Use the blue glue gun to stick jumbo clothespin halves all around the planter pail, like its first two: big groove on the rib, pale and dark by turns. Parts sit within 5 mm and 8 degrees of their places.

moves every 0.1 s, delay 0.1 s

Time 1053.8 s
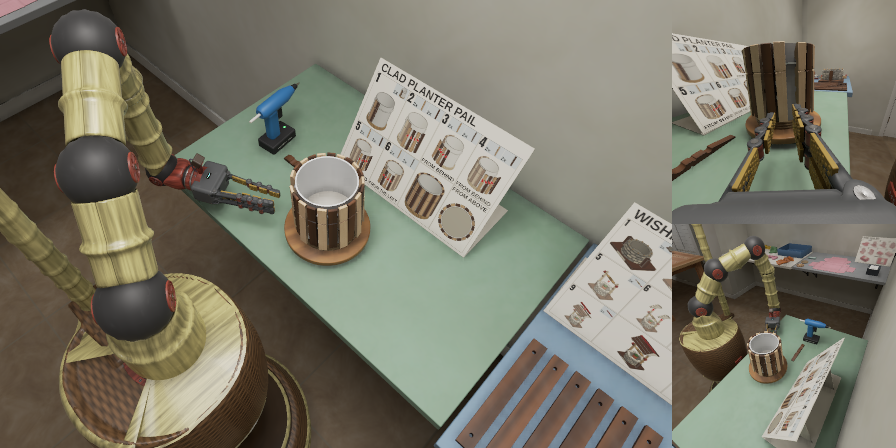C556 R461730424594506465465500406030e399626423

R504456519512549515500
R503458520514552514500
R502468520517553511500
R502480521519553507500
R502490522520552503500
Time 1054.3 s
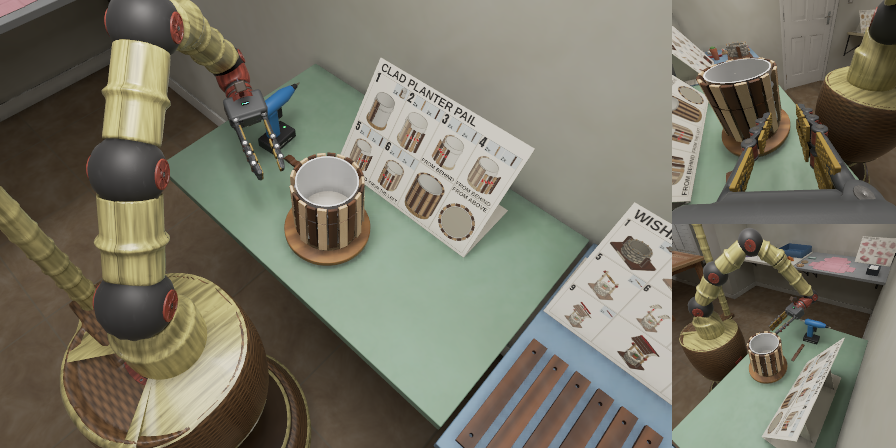C556 R462712435529540413405501468040e426613418

R502496522520552500500
R502499522520553496500
R503499524519553493500
R503499525517553489500
R503500525515553486500
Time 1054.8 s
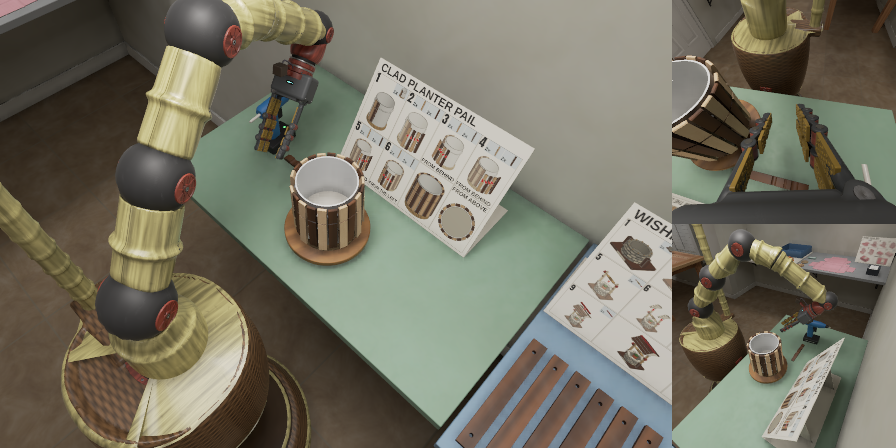C556 R463711448459569441418501558040e450610409

R504502526513553483500
R505506526510553481500
R506515526506554480500
R507524525502553480500
R508530523499551480500
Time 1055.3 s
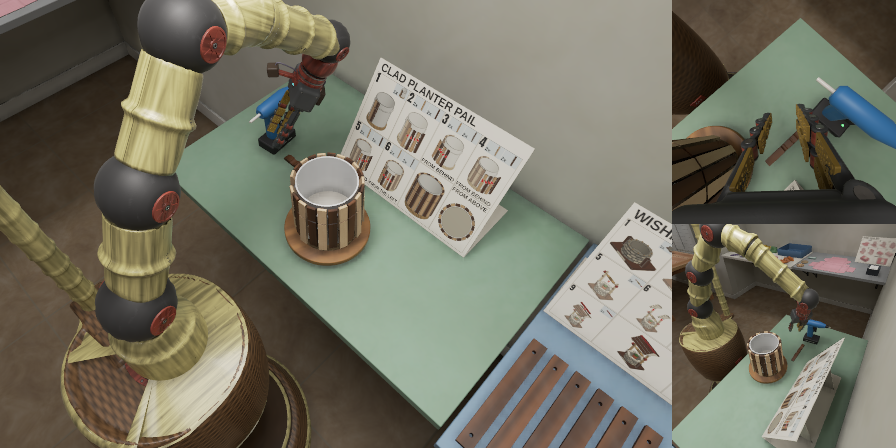C556 R466715462457590499500502600040e450596389

R507532521496548481500
R504533518495540485500
R502533514495532489500
R501528509497520493500
R500519503499509496500
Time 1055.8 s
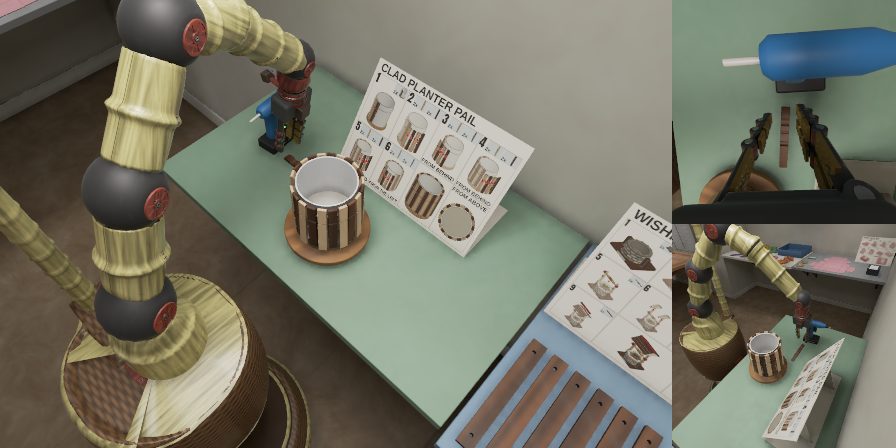C556 R469733472486598511566501575040e444596391

R499509499
hold
hold
hold
R499504499500500500490
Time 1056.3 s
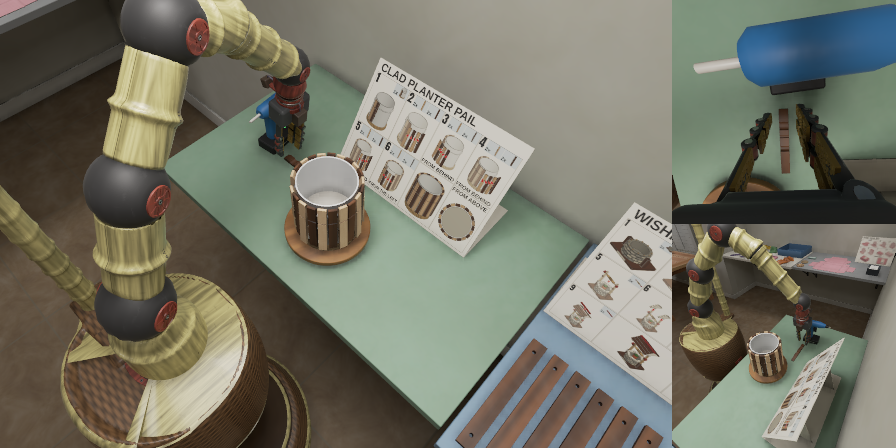C556 R469737473489599511569500572040e443598394

R499510499
R498515499
R498516500
R498512500
R499508499
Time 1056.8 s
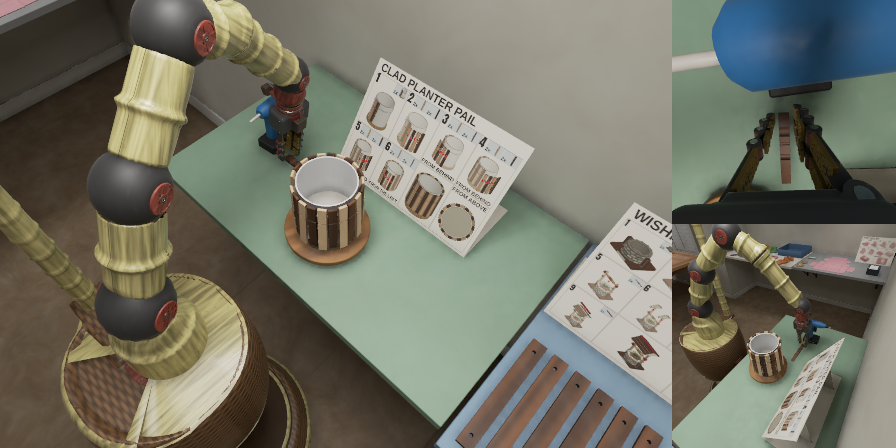C556 R468743473489599511569500572030e445600397

hold
Re504502508
R500498499
R500499499500500500488
hold
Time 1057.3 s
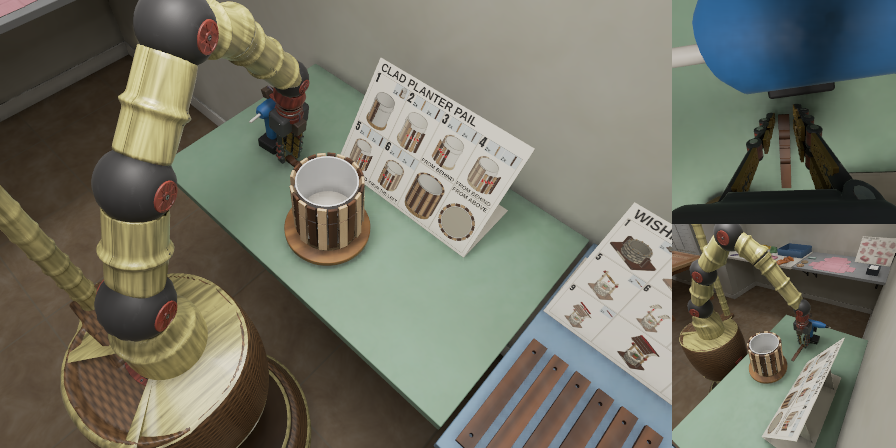C556 R468745473489599511569500572030e445601399

hold
hold
hold
hold
hold
hold
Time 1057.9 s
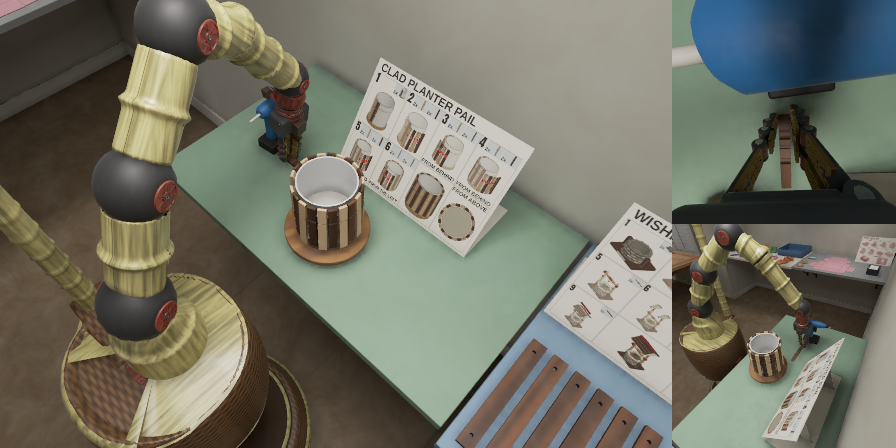C556 R468745473489599511569500572019e445601399

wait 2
R500492498
R500483497
R498468494
R494455490
R487444485
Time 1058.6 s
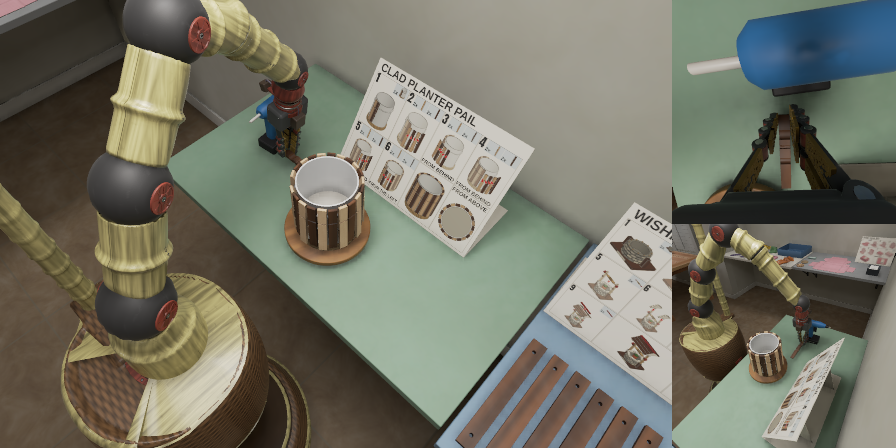C556 R467737472489599511569500572019e443598395

R480440481
R477438481
R475439482500500501500
R469447486504502505500
R461458493509505511500
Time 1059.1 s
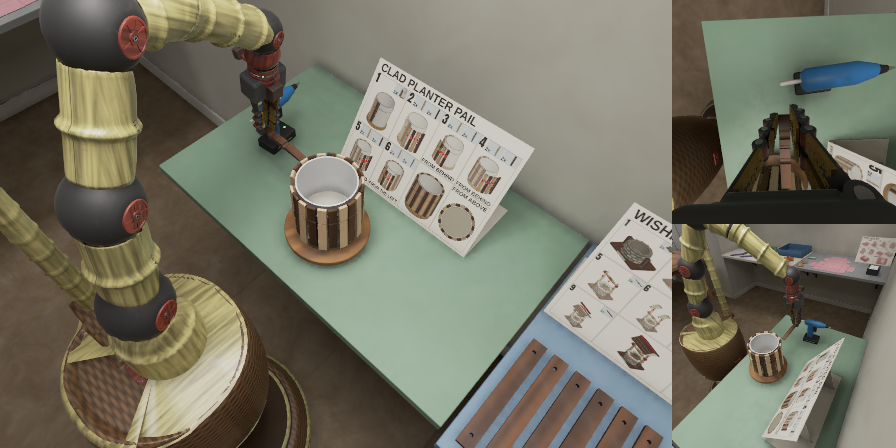C556 R456706463489599513569498572019e432584373

R454476501515509516500
R451489510520511519500
R455498517522511519500
R466501523521511517500
R474504526520510515500
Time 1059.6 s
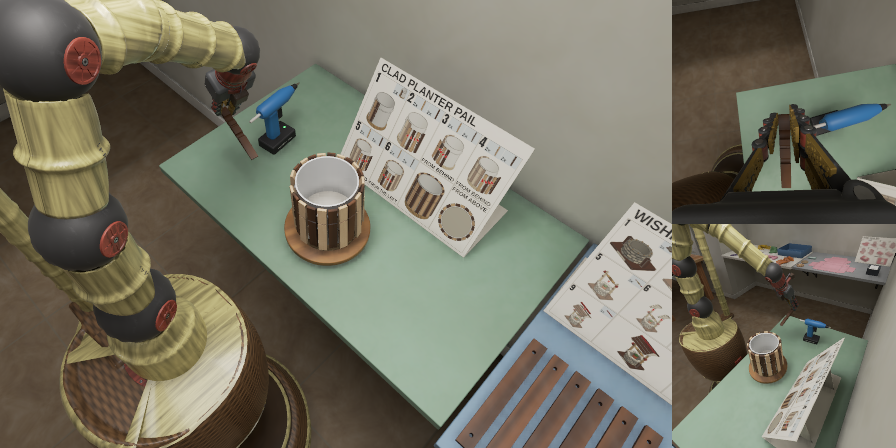C556 R433698468468583545581499559019e425579357

R479506527520509515500
R485510524522508514500
R491513521523507513500
R495516518525506514500
R497519511530504516500
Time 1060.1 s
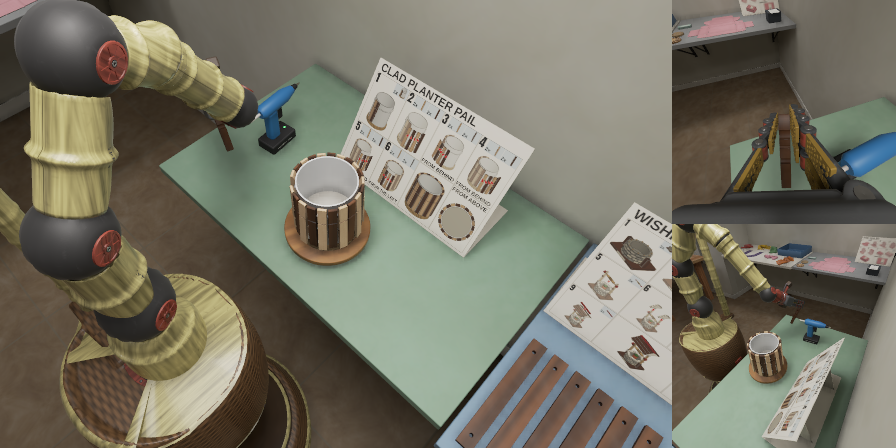C556 R424703480460555573587500549019e428586365

R501522503534502517500
R504520498529502515500
R505514496521502511500
R502506496512501506500
Re494525487
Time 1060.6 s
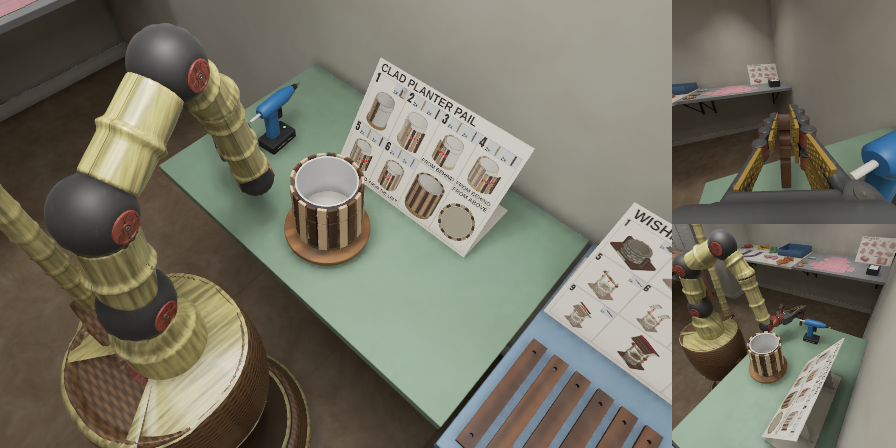C556 R424712483455505589589500545019e441610390

hold
hold
Re489513479
Re490513477
hold
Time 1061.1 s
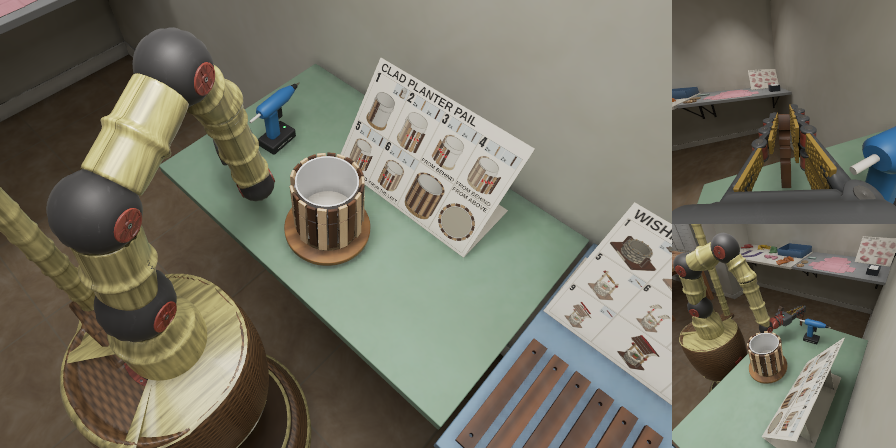C556 R425713483455500589589500545019e443613392

hold
R500503497
R501507495
R504509491499500499500
R506508487497500498500
R509505481494500497500
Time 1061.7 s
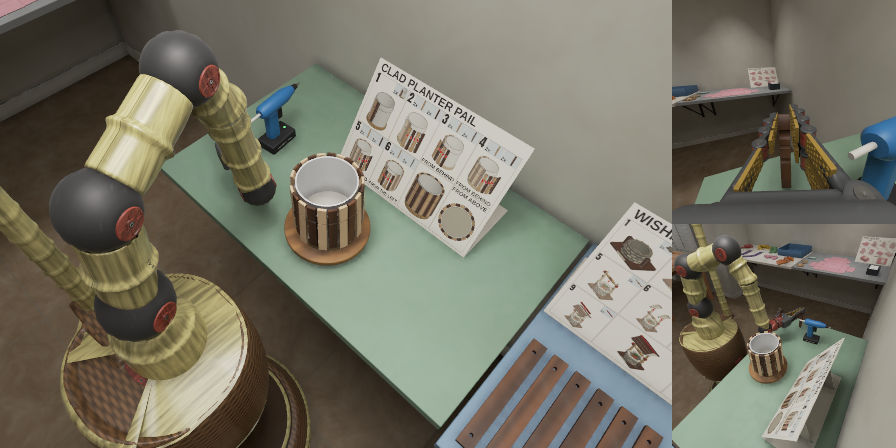C556 R426717481455502589589500545019e444615393

R511505476490500495500
R512508473486500493500
R512510473484500492500
R511512475483500491500
R510514478482500491500
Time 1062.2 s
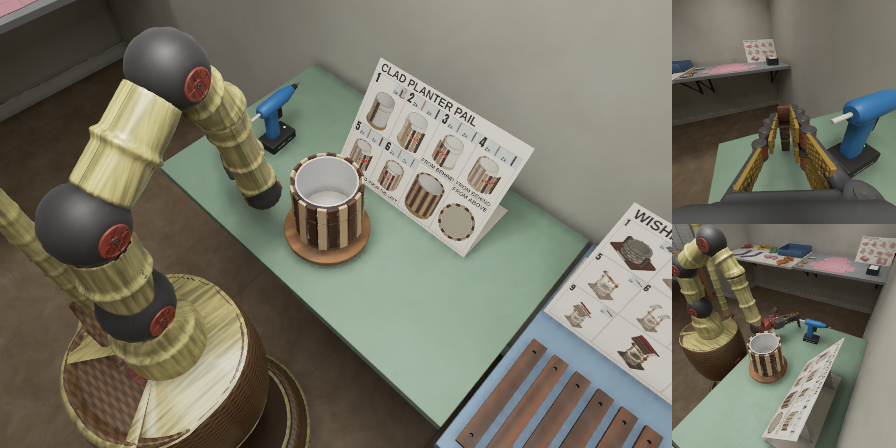C556 R432721469457525587589500545019e445606382

R509516481482500491500
R508518484482500491500
R506518487483500491500
R505516489483500491500
R505515489483500491500
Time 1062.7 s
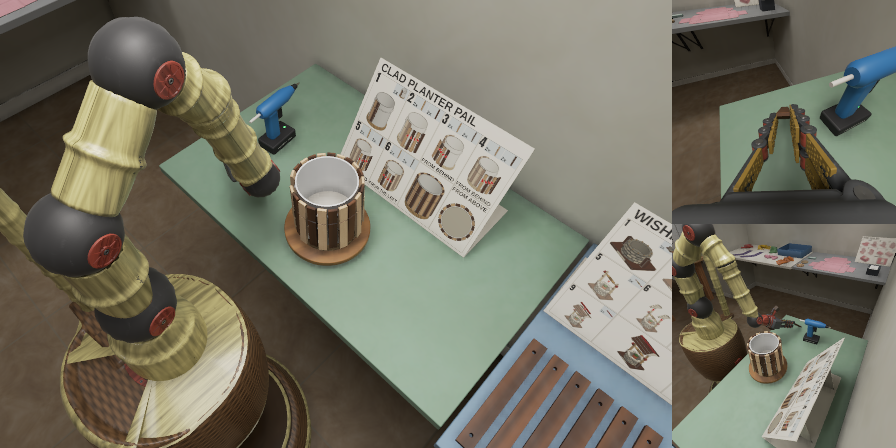C556 R436730460463556574589500545019e440596373

R504515491483500491500
R503514493483500491500
R501513496483500491500
R501512497483500491500
R500511498483500492500
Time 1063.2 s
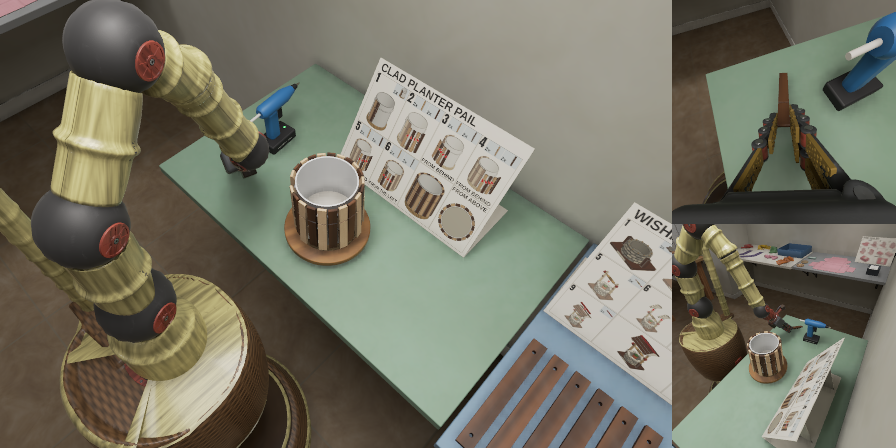C556 R437738457474581553589500545019e435591374

R500508498484500492500
R500507499485500492500
R499506500486499493500
R499505500487499494500
R499504499487500494500
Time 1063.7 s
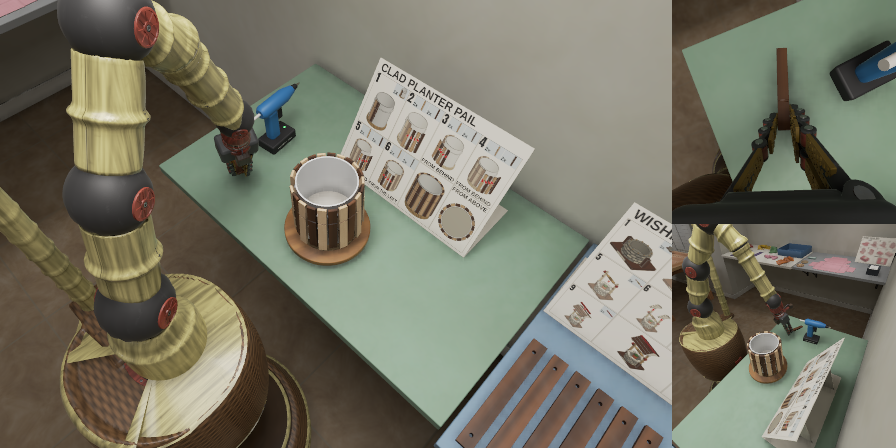C556 R437743457485595529589500545019e432588383

R500503499488501494500
R500503500490500494513
R501502499494500496500
hold
hold
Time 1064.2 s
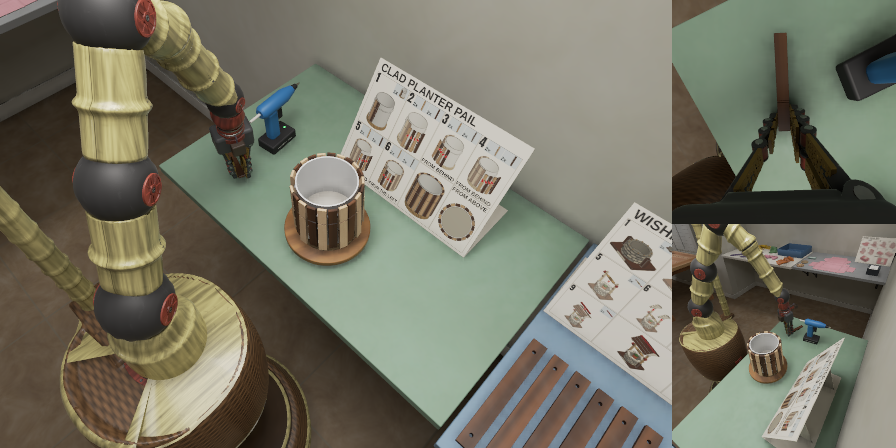C556 R437745458494599513589500545019e429590390

hold
hold
hold
hold
R500491498
R500482496500499500540
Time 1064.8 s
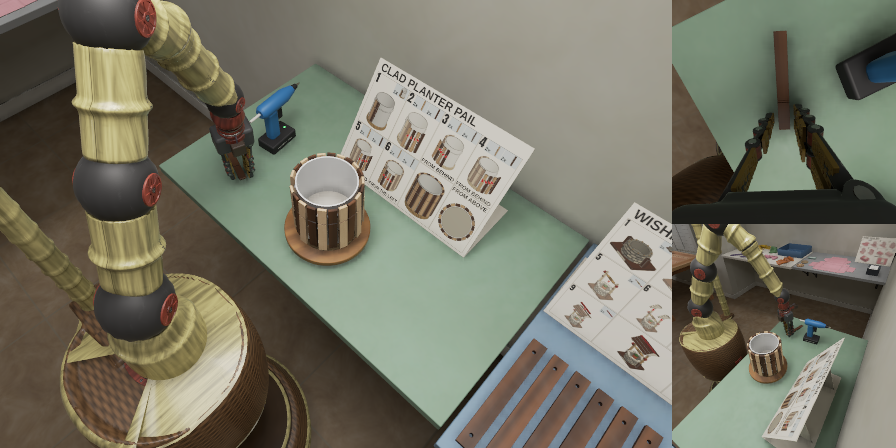C556 R437745458494599513589500545032e429590390

R498470495502492501540
R495463494503483503540
R490460494505472505540
R486463494506464507540
R484463494507457509540
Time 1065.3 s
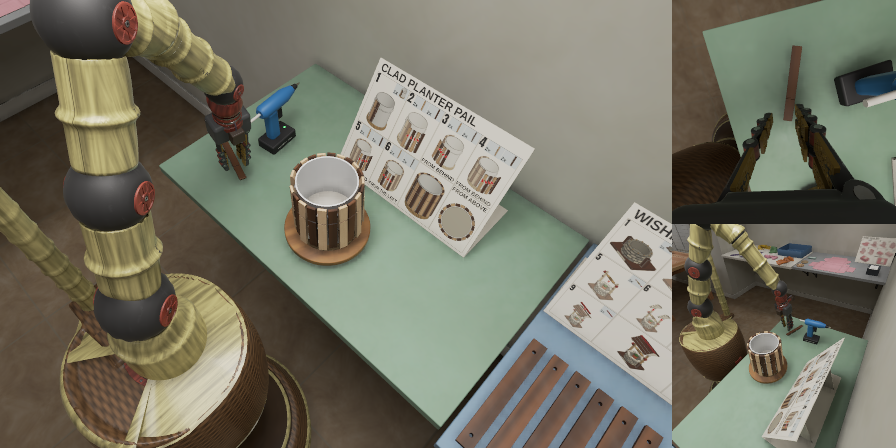C556 R435730456487598515577500564040e427584378

R482462494506451511500
R483464497504448513500
R486472500501447514500
R492482505498447515500
R497491510496447515500
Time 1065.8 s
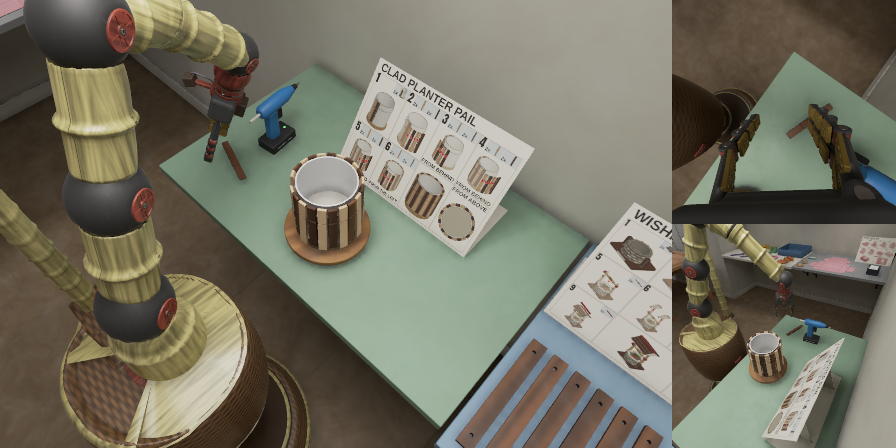C556 R427713454461592500501500600080e429583376

R501497513494448514500
R502499513492448512500
R502499512490447510500
R502499512488447508500
R503499513486447505500
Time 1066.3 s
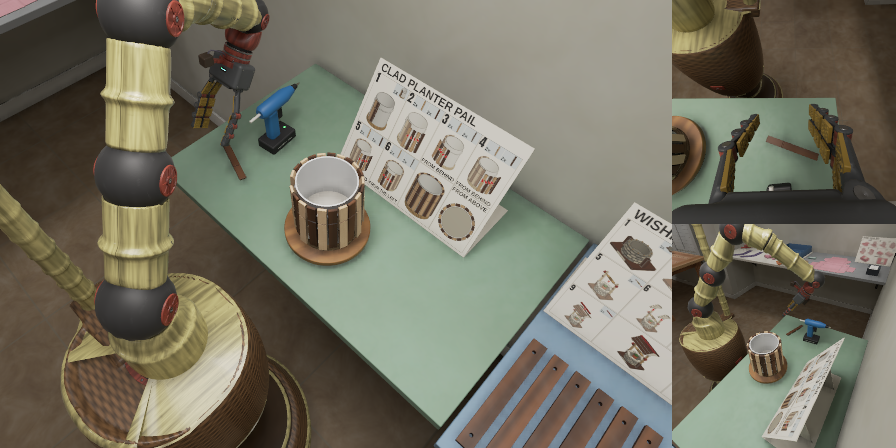C556 R427711461464580451419500559080e432601406

R504499514486448502500
R503499515486448500500
R504498515486447497500
R505499517488448495500
R507500521490452493500
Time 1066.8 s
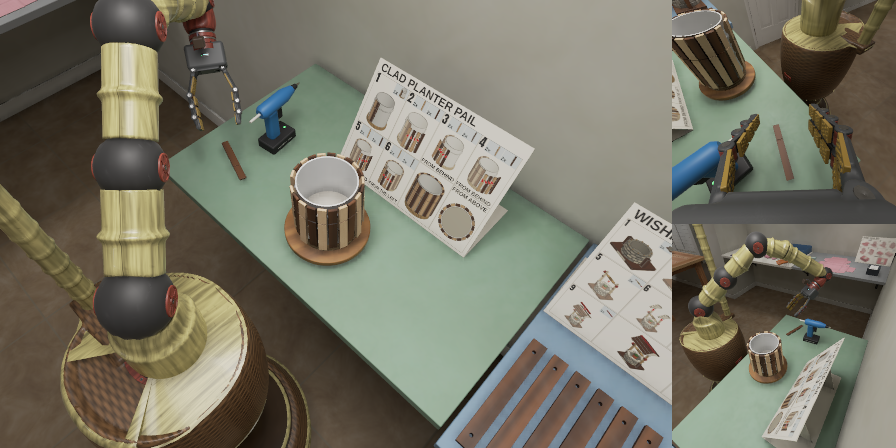C556 R429710469524562426405500469080e414619425

R512504530492462493500
R518509540495475495500
R523514549498487497500
R526516552
R523514544
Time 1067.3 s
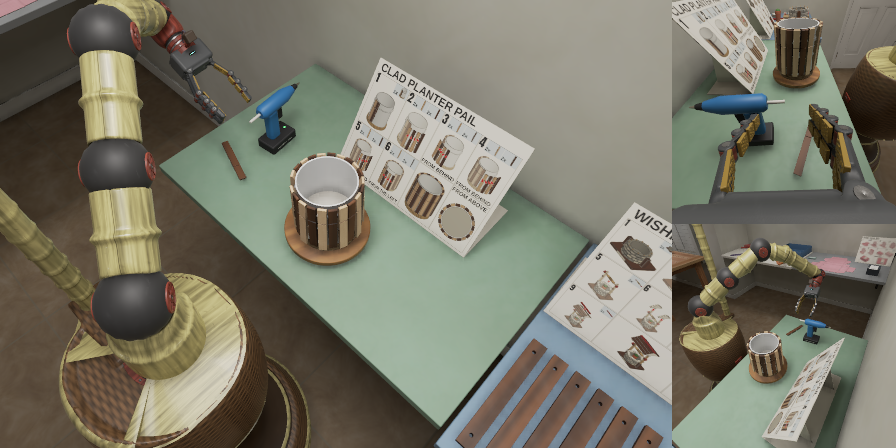C556 R435713484566551444436499423080e403630432

R517510529
R508504514
R503500504
hold
hold
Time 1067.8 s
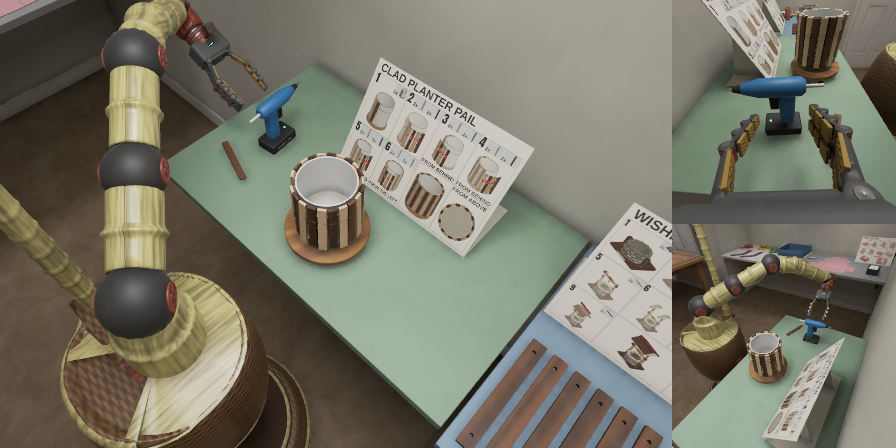C556 R443718501567550445437500422080e406646440

R500500499500499500500
hold
R501499498
R504501495
R509504492500499500500
